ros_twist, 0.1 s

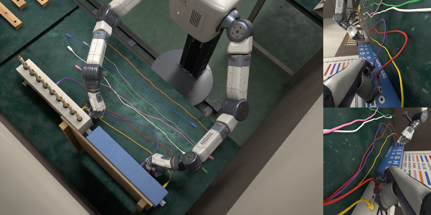R 713 -54 45, 64 -9 -76, 0 99 -12, 1, tips 19 35 106, 18 58 108, 7 45 63, -10 43 56, -22 42 51. L 715 331 47, 73 -4 -68, 5 100 0, 1, tips 18 -35 106, 19 -58 108, 7 -45 62, -10 -44 56, -22 -42 51. Base. Camera 933 434 1490, -31 -18 -93, -68 73 9

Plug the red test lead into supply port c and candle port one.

right_twist: {linear: {x: 0.000, y: 0.000, z: 0.000}, angular: {x: 0.00, y: 0.00, z: 0.00}}
right_gripper: {position: 0.000}
right_thumb: {thumb_x: 0.000, thumb_y: 0.000, thumb_z: 0.000}
right_index: {index_x: 0.000, index_y: 0.000, index_z: 0.000}
right_middle: {middle_x: 0.000, middle_y: 0.000, middle_z: 0.000}
right_ring: {ring_x: 0.000, ring_y: 0.000, ring_z: 0.000}
right_little: {little_x: 0.000, little_y: 0.000, little_z: 0.000}
left_twist: {linear: {x: 0.000, y: 0.000, z: 0.000}, angular: {x: 0.00, y: 0.00, z: 0.00}}
left_gripper: {position: 0.000}
left_thumb: {thumb_x: 0.000, thumb_y: 0.000, thumb_z: 0.000}
left_index: {index_x: 0.000, index_y: 0.000, index_z: 0.000}
left_middle: {middle_x: 0.000, middle_y: 0.000, middle_z: 0.000}
left_ring: {ring_x: 0.000, ring_y: 0.000, ring_z: 0.000}
left_little: {little_x: 0.000, little_y: 0.000, little_z: 0.000}
cmd_vel: {linear: {x: 0.000, y: 0.000}, angular: {z: 0.00}}
